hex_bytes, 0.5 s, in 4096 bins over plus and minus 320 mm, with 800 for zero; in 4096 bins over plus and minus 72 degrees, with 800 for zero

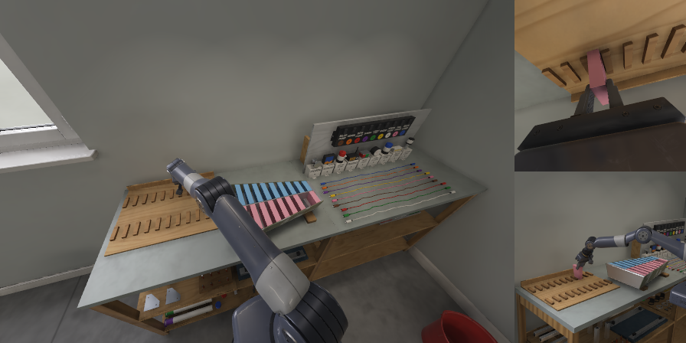R -371 665 675, -13 87 48, -96 0 -27, 25. Base. Camera 760, 0 65 76, 100 0 0

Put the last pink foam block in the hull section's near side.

7FE8038008058027FCD42800800800
